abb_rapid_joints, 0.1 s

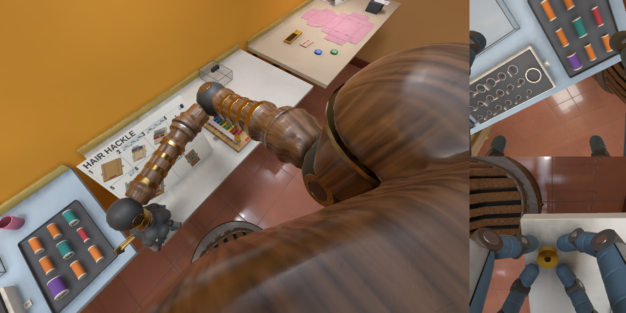R joints 4 69 -108 121 63 -86 152, 317 145 18, 0 0 -100, 86 -51 0, 42, tips 0 -30 178, 30 0 178, 0 31 178, -31 0 179. L joints 104 91 -76 119 97 -101 135, 413 621 336, 0 0 -100, 50 -87 0, 195, tips 0 110 179, 110 0 179, 0 -110 179, -110 0 179. Torso joints 340. Base. Camera 89 -32 766, 40 -27 -88, -56 -83 0
T_ROB_R: MoveAbsJ [3.9,69.0,-107.7,120.8,62.9,-86.4,151.9], vmax, fine, tool0;
T_ROB_R: g_MoveTo 41.7;
T_ROB_R: Set_thumb [0.0,-30.5,178.5];
T_ROB_R: Set_index [30.3,-0.4,178.4];
T_ROB_R: Set_middle [0.1,30.8,178.5];
T_ROB_R: Set_ring [-30.7,-0.5,178.5];
T_ROB_L: MoveAbsJ [104.2,90.7,-76.3,118.6,97.2,-101.5,135.1], vmax, fine, tool0;
T_ROB_L: g_MoveTo 195.4;
T_ROB_L: Set_thumb [0.0,109.7,178.8];
T_ROB_L: Set_index [109.8,0.0,178.8];
T_ROB_L: Set_middle [0.0,-109.8,178.8];
T_ROB_L: Set_ring [-109.8,0.0,178.8];
Set_torso [339.7];
Set_base [0.0,0.0,0.0];

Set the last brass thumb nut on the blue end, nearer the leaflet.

T_ROB_R: MoveAbsJ [3.9,69.0,-107.8,120.8,62.8,-86.3,151.8], vmax, fine, tool0;
T_ROB_R: g_MoveTo 37.1;
T_ROB_R: Set_thumb [0.0,-26.3,178.4];
T_ROB_R: Set_index [26.2,-0.3,178.3];
T_ROB_R: Set_middle [0.1,26.7,178.4];
T_ROB_R: Set_ring [-26.6,-0.4,178.4];
Set_base [0.1,-0.1,0.0];
